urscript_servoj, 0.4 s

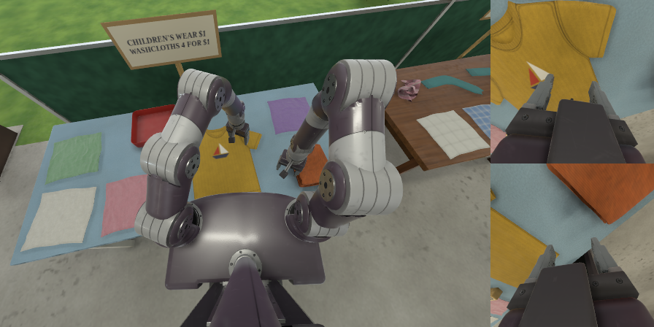R joints 3 8 47 120 -2 5 25, 290 -200 140, 0 0 -100, -43 -90 0, 71. L joints -22 46 19 84 3 29 -6, 474 13 118, 2 -4 -100, -43 -90 3, 71. Torso joints 746. Base. Camera 2 -2 841, 42 -1 -91, -3 -100 0
servoj([0.0454, 0.1316, 0.8282, 2.0970, -0.0270, 0.0792, 0.4291]) # right
rq_move(62) # right
servoj([-0.3885, 0.7974, 0.3401, 1.4669, 0.0594, 0.4985, -0.1122]) # left
rq_move(62) # left
set_torso([0.746])
set_base([0.000, 0.000, 0.0000])

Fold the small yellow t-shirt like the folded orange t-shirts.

servoj([-0.1342, 0.1589, 0.8295, 2.1153, -0.0152, 0.0327, 0.8634]) # right
rq_move(87) # right
servoj([-0.4049, 0.9431, 0.2556, 1.3083, 0.1131, 0.5713, -0.4074]) # left
rq_move(87) # left
set_torso([0.745])
